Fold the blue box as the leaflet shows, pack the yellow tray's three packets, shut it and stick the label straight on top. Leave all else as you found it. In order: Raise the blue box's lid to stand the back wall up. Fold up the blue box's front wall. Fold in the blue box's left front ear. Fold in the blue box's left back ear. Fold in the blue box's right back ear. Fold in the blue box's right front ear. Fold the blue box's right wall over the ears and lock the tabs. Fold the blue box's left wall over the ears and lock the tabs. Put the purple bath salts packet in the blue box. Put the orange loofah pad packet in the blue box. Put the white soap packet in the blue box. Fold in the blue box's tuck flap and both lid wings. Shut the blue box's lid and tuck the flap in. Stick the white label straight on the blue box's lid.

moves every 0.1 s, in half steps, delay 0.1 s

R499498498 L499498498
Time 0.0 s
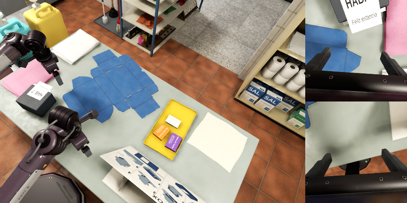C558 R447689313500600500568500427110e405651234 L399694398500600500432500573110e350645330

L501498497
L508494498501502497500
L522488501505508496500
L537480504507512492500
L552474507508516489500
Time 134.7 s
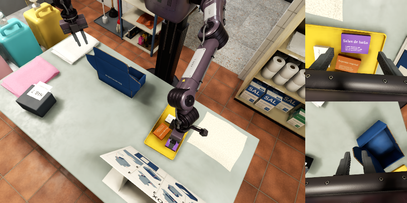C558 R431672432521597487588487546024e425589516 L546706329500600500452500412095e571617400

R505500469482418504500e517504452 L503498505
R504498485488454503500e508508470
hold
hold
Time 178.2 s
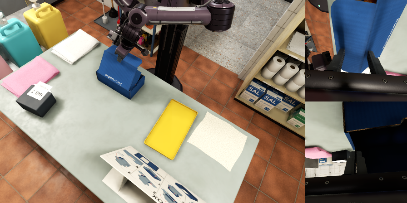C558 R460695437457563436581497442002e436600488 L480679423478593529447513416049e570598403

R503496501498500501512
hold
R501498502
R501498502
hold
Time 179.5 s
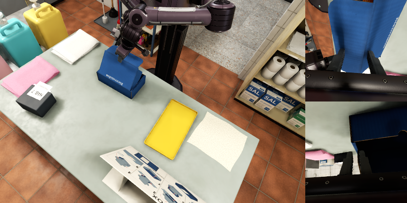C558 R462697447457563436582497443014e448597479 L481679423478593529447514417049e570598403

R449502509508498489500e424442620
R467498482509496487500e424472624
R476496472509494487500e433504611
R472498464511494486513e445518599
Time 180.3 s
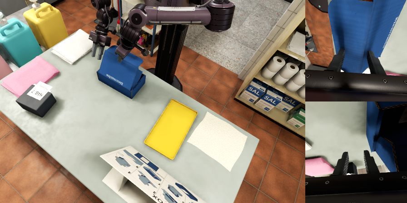C558 R440698435478582447583487446033e421594521 L480679423478593529447514416049e570598403

R461508428527490467500e496544460
R486512425528490465508e513530421
R529518426526490466500
R564524434523492469506 L503502501498500501500
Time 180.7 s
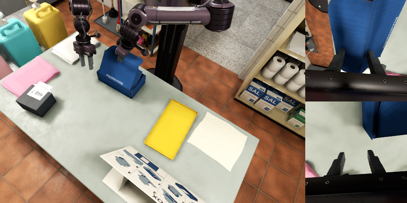C558 R433700418504593465583477449049e420603514 L480679423478593529447514417049e570598403

R580528445522494472500 L504510503492500506500
R583528450519494475505 L505516506485500511500
R579528461517494479500 L505520506482500513500
R569526474512494483500 L503520507481502511500
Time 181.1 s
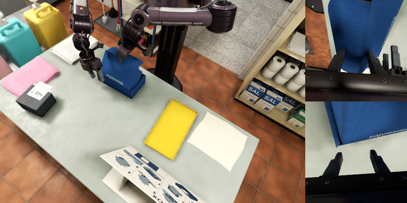C558 R450707406526595481580468449060e430610492 L480681424473594522446504416049e572599402

R550522494506498490500 L503520505481500511500
R530516508501500497500 L501520506481500511500
R516508510 L500522504476500516500
L498524501469500519500e505506497
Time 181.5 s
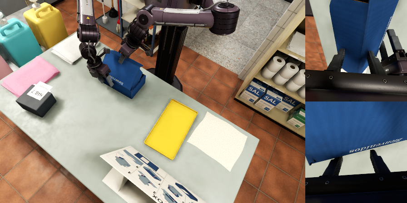C558 R460712404532594486579466449060e435615485 L481686425465593508446487417049e575600402

L499528498467500520500e499508498
L498528496470500521500e495514498
L497532493470500521500e492518497
L497536493473500517500
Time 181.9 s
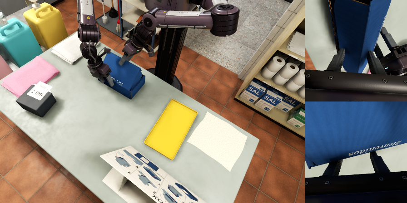C558 R460712405531594486579466449060e435615485 L480691424451586487450460423050e576602401

L499538498485500509500
L503540505498500501510
L512538516515500491500
L516532524525500482500
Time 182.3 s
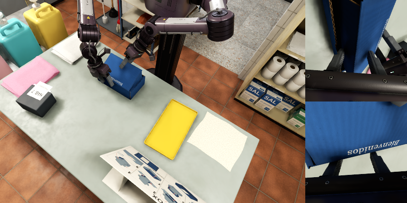C558 R460712404531594486579466449060e435615485 L481699425447583481452452426050e574606401

L514524520530500479500
L508522512530500479500
L505524506525500484500e491508500
L503522505517500490500
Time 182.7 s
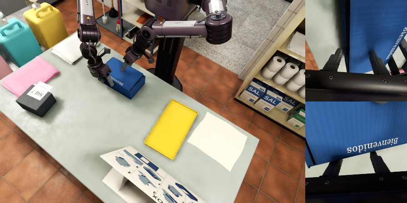C558 R460712405532594486579466449060e435615485 L483704428459591499447476419060e573609400

L502512504508500494500
hold
hold
hold
R483460506 L502488504
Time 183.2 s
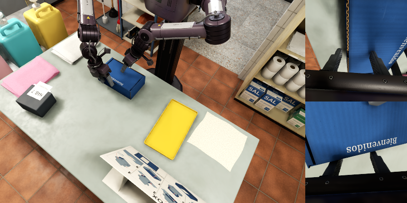C558 R460712405532594486579466449060e435615485 L483706428462592504446481418060e572610400

R466424507e493454514 L502472504
R450416511496508497500e481454531 L501458502
R440430513492518493494 L502460504
R426454511483530488500 L501476502
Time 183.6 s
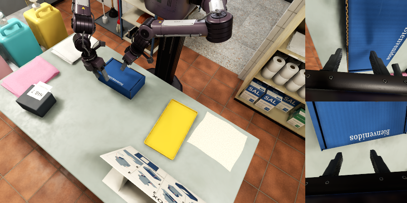C558 R453699405532593484577465447060e432608490 L483701428462592505446482418060e573607400

R413480508479540483489
R409496508476546482500 L498500501
R410500507476546482484
R412498506476546482500
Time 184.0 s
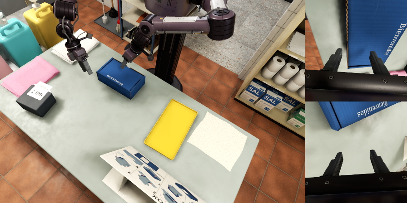C558 R435693407534586461555448434051e421612508 L483698428462593505446482418060e574605401

R412496506474546483496 L502498499499504498495
R411498509474548483500 L491492491493532494500
R409498510474548483495 L479486479486564489491
R407498509476546482500e497532546 L474486473482576486500e438462523
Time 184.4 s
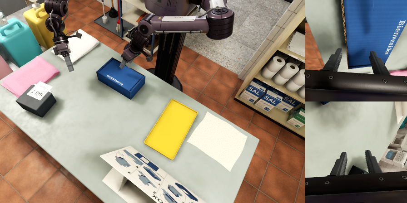C558 R415693408526572435522430432040e415621525 L482697427465593506438482424060e572604401

R405498509476546482495e499528536 L472484473482578486486e430460531
R407496509474546483500e501532530 L474484473482578486500e427464537
R415496512477544484500e503532521 L477484471482578486495e426464544
R449496509485528492500 L477482471482578486500
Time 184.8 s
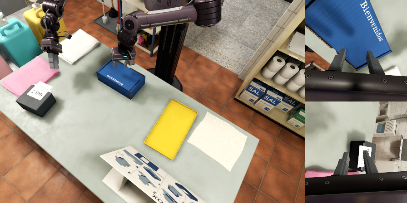C558 R393693410508556417489418444030e415628535 L475695421481598510405484475046e558596407

L477482469482578486495
R503498501 L476484467483578488500
L477484469483572488500e434494553
L485490483489546492500e458504533
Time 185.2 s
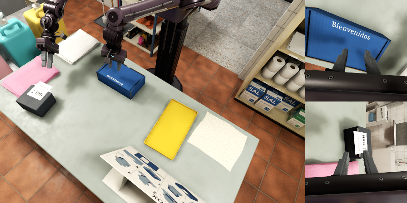C558 R386693411500550413479415451030e415630538 L469691414496600504406495535036e542589419

R504498500
L506500499
hold
hold
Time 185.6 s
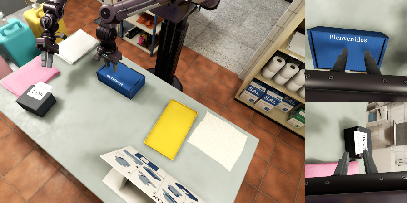C558 R386693411500550413479415451030e415630538 L467690412501600500415501553036e537589423

hold
R503496501
L505500502
hold
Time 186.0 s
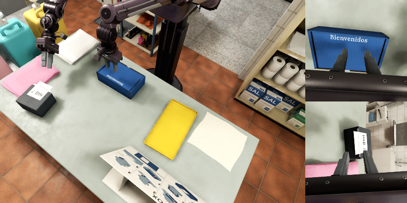C558 R386693411500550413479415451030e415630538 L467690412501600500415501553036e537589423

L506498499
hold
hold
R500514480485500505500
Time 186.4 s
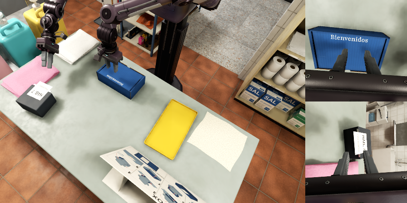C558 R386693411500550413479415451030e415630538 L467690411501600500415500553036e538589423

R496528460468500513497
R497538453463498515500
R497534451463500515500
R499528456473500513500
